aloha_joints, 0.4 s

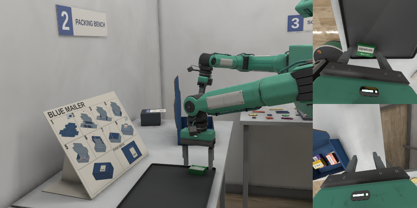R joints 87 64 -80 115 83 -91 65, 554 -330 152, 18 -2 -98, -24 -97 -3, 50. L joints 95 56 -108 97 -89 75 -71, 602 351 38, 0 0 -100, 93 -37 0, 78. Torso joints 512. Base. Camera 641 1388 449, 9 -98 -19, -100 -9 -4
[1.666, 0.970, -1.893, 1.689, -1.549, 1.317, -1.245, 0.71, 1.517, 1.112, -1.405, 2.002, 1.443, -1.581, 1.129, 0.45, 0.512, 0.000, 0.000, 0.000]

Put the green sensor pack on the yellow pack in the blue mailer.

[1.638, 0.966, -1.898, 1.682, -1.568, 1.288, -1.238, 0.71, 1.517, 1.112, -1.404, 2.003, 1.443, -1.581, 1.129, 0.45, 0.513, 0.000, 0.000, 0.000]
